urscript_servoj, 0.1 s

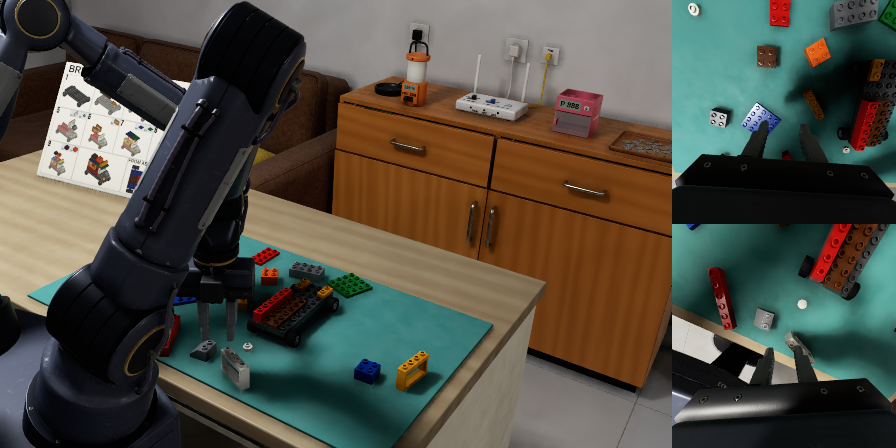R joints -2 22 17 134 -44 39 23, 303 -144 81, 0 0 -100, 54 -84 0, 28. L joints -31 46 -6 93 -17 52 37, 463 13 100, 0 -1 -100, -2 -100 1, 44. Torso joints 521. Base. Camera -393 -779 719, 77 47 -43, 54 -84 5
servoj([-0.0286, 0.3915, 0.3019, 2.3441, -0.7597, 0.6851, 0.4054]) # right
rq_move(191) # right
servoj([-0.5336, 0.7983, -0.1045, 1.6204, -0.2979, 0.9027, 0.6459]) # left
rq_move(154) # left
set_torso([0.521])
set_base([0.000, 0.000, 0.0000])

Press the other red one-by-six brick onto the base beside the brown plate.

servoj([-0.1912, 0.5331, 0.3254, 2.2606, -0.7800, 0.7030, 0.6073]) # right
servoj([-0.4343, 0.7225, -0.1242, 1.7027, -0.3319, 0.8639, 0.5292]) # left
set_base([0.000, 0.000, 0.0001])
